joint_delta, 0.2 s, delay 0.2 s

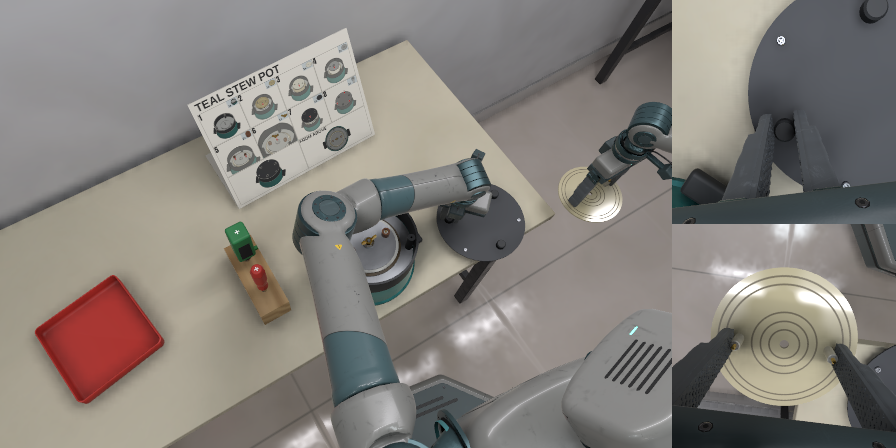R joints 76 78 -88 116 -98 81 -151, 472 -476 111, 0 0 -100, -16 99 0, 101. L joints 80 -2 -105 85 -107 68 -125, 562 -163 30, 13 -11 -98, -61 -79 1, 21. Torso joints 745. Base. Camera 121 308 1227, 40 -15 -91, -36 -93 0

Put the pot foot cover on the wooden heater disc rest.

R500500500500500501500490 L506501504504506505499523 B500500500
